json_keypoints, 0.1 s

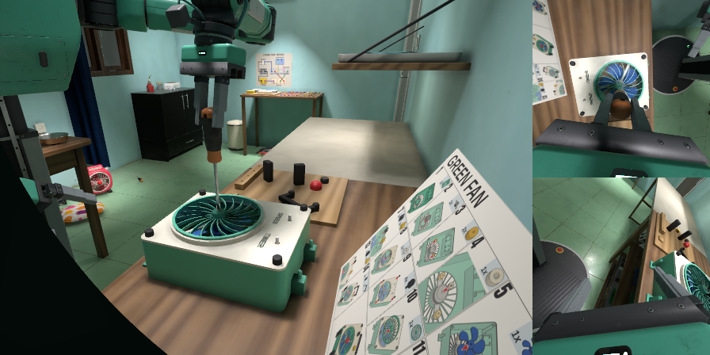R 268 -3 863, -13 81 -57, 60 52 61, 110. L 508 171 1054, 0 -19 -98, -100 0 0, 31. Base. Camera 894 -204 1153, -53 76 -37, 82 57 -1
{"right": {"points": [283.9, -100.7, 931.3, 229.1, -37.3, 823.6, 306.5, 30.8, 902.7]}, "left": {"points": [507.5, 194.0, 1171.5, 482.4, 171.2, 1053.6, 533.5, 171.3, 1053.8]}, "base": [0.0, 0.0, 0.000]}

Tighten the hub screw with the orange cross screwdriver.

{"right": {"points": [283.9, -100.3, 931.3, 229.0, -36.9, 823.7, 306.6, 31.2, 902.7]}, "left": {"points": [509.6, 194.7, 1168.4, 486.6, 174.4, 1050.5, 527.9, 168.2, 1050.9]}, "base": [-0.1, 0.0, 0.000]}
